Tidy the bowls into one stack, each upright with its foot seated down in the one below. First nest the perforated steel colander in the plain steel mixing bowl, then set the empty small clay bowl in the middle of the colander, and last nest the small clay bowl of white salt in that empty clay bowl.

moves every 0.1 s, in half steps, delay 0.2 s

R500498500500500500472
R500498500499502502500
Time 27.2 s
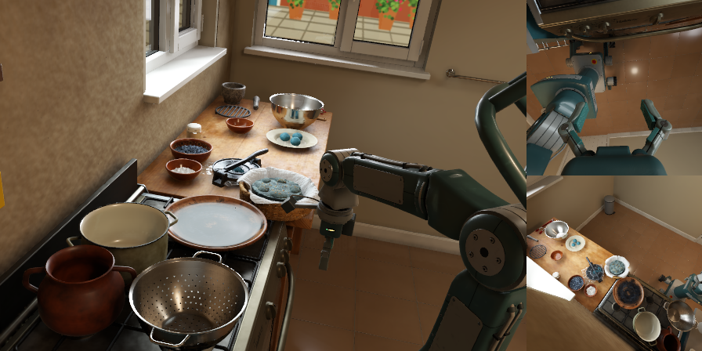C525 R548642463500600499525500597070

R499496502499506502500
R495494503497514503500
R491492505493520505500
R488490506491526508500
R485490506491532511500
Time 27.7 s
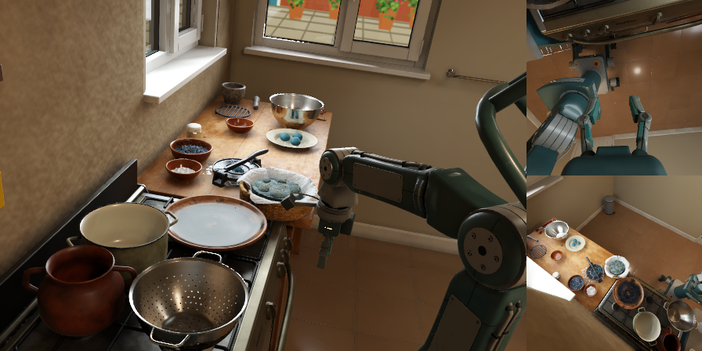C525 R547642463499600498530502595041

R485490506491534511500
R484490507490534510500
R484488507490534510500
R484488507491534511500
R484488507491534511500
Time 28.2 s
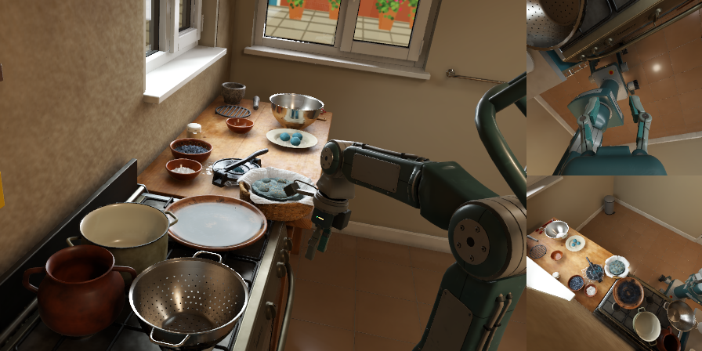C525 R542639465488599491558515580042

R484490507490534510500
R484490507490534510500
R484488507491534511500
R484488507491534511500
R484490507491534511500
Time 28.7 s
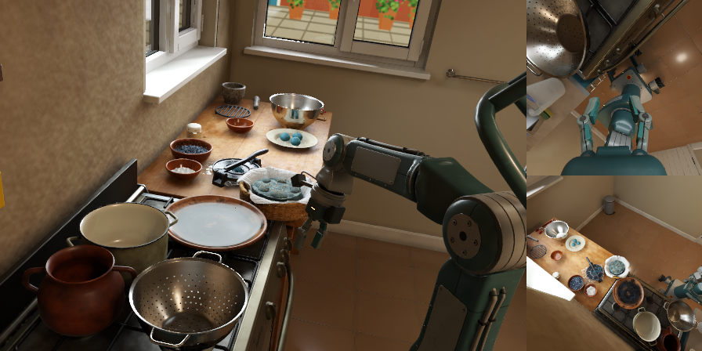C525 R538637467475596488579527555042

R478498508490530510500
R471506507490528510500
R462520508494522508500
R455534508497512503500
R459536506499504502500
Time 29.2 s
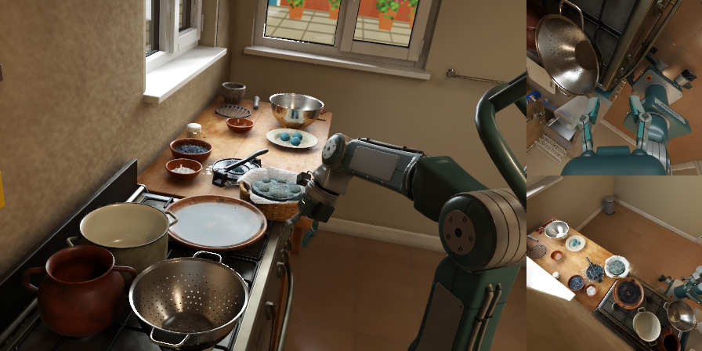C525 R532636469464593489588538530042

R471530505
R483518502
R492508501
R496502499
hold
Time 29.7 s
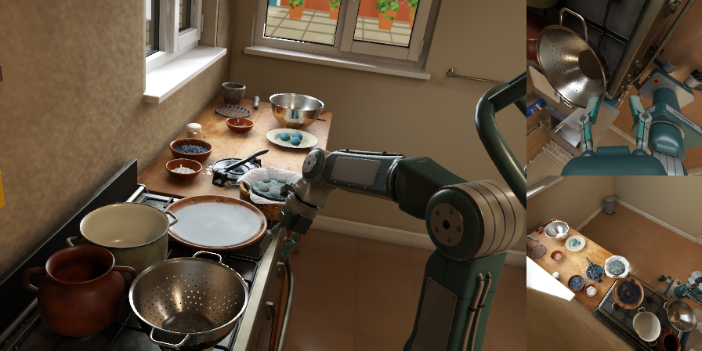C525 R522645470462592489588540524042

hold
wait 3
R503494500
hold
hold
R500500500
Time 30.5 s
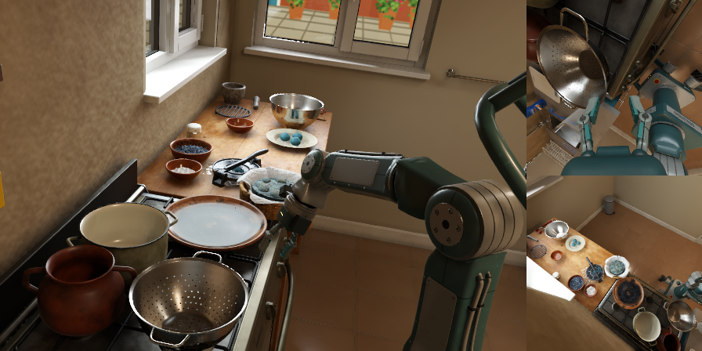C525 R522645470462592489588540525042

R494506495
R486516489
R471534479
R460548473
R460552473
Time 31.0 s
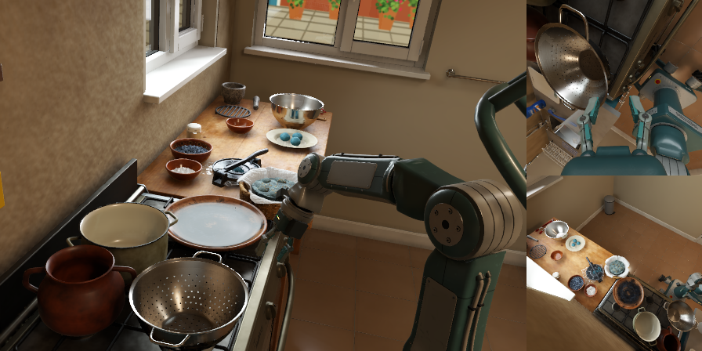C525 R520648469462592489588540525042

R468550479
R474548487
R479544494
R485536496
R491526495
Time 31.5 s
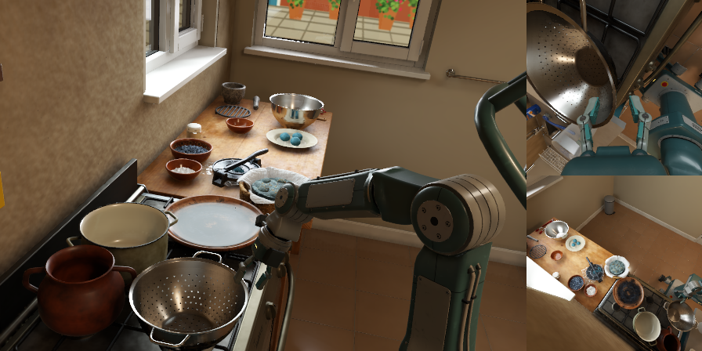C525 R510662463462592489589540525042

R495512496
hold
hold
R503498500500502500460
R503498500500502500460
